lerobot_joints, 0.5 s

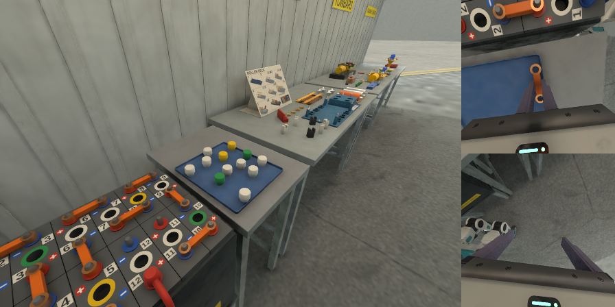R joints 33 111 -18 102 111 -102 5, 302 -527 208, 0 0 -100, 0 -100 0, 128. L joints 87 122 -85 119 -88 90 -54, 203 548 56, 0 0 -100, -78 -62 0, 17. Torso joints 316. Base. Camera 158 -11 465, 83 -11 -54, -13 -99 0
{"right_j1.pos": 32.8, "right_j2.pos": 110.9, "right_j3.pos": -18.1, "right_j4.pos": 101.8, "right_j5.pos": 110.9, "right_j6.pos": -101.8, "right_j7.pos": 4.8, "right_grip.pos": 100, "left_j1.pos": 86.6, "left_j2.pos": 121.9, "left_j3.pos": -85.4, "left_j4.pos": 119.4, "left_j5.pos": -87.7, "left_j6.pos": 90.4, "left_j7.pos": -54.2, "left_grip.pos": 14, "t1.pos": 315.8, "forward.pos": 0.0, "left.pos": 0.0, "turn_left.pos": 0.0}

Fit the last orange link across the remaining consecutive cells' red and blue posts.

{"right_j1.pos": 32.8, "right_j2.pos": 110.9, "right_j3.pos": -18.0, "right_j4.pos": 101.7, "right_j5.pos": 110.9, "right_j6.pos": -101.9, "right_j7.pos": 4.8, "right_grip.pos": 100, "left_j1.pos": 87.3, "left_j2.pos": 108.2, "left_j3.pos": -77.9, "left_j4.pos": 125.9, "left_j5.pos": -83.9, "left_j6.pos": 97.1, "left_j7.pos": -33.1, "left_grip.pos": 0, "t1.pos": 315.2, "forward.pos": 0.0, "left.pos": 0.0, "turn_left.pos": 0.0}
